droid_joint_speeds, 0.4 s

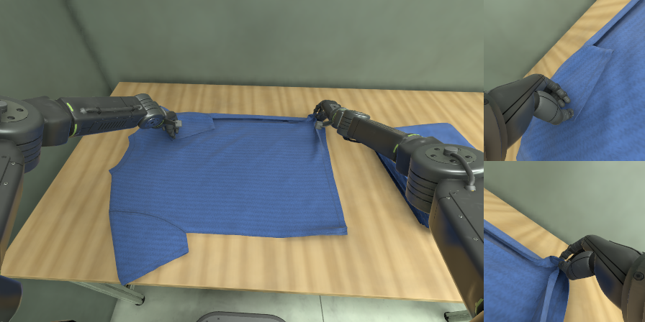R joints 72 24 -104 36 -156 4 -95, 772 -233 31, 41 18 -89, 91 0 42, 0, tips 16 44 100, 19 55 107, 3 44 103, -10 44 102, -24 45 92. L joints 87 34 -123 63 71 -28 53, 678 264 18, 0 0 -100, -100 -1 0, 11, tips 13 -29 104, 18 -52 105, 3 -53 105, -10 -48 102, -24 -50 92. Torso joints 712. Base. Head 3 52. Camera 131 4 575, 62 3 -79, 5 -100 0

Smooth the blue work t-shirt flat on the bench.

[0.00, 0.00, 0.00, 0.00, 0.00, 0.00, 0.00, 1.00, 0.000, 0.000, 0.000, 0.000, 0.000, 0.000, 0.000, 0.000, 0.000, 0.000, 0.000, 0.000, 0.000, 0.000, 0.000, 0.00, 0.00, 0.00, 0.00, 0.00, 0.00, 0.00, 0.61, 0.000, 0.032, 0.003, 0.000, -0.028, 0.003, 0.000, -0.028, 0.000, 0.000, -0.030, 0.000, 0.000, -0.033, 0.000, 0.000, 0.000, 0.000, 0.000, 0.00, 0.00]
